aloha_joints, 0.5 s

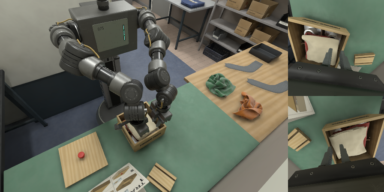R joints 104 3 -129 55 -58 38 57, 666 -115 989, -1 14 -99, -100 -3 1, 24. L joints 99 -18 -137 31 -58 50 64, 666 -17 987, 0 -14 -99, 100 2 0, 24. Torso joints 762. Base. Camera 931 -283 1639, -53 36 -77, 52 85 4
[1.736, -0.321, -2.383, 0.547, -1.013, 0.879, 1.121, 0.22, 1.821, 0.050, -2.250, 0.957, -1.004, 0.671, 0.998, 0.22, 0.762, 0.000, 0.000, 0.000]

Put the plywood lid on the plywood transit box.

[1.755, -0.320, -2.378, 0.554, -1.023, 0.884, 1.118, 0.22, 1.838, 0.053, -2.243, 0.968, -1.013, 0.667, 0.999, 0.22, 0.762, 0.000, 0.000, 0.000]
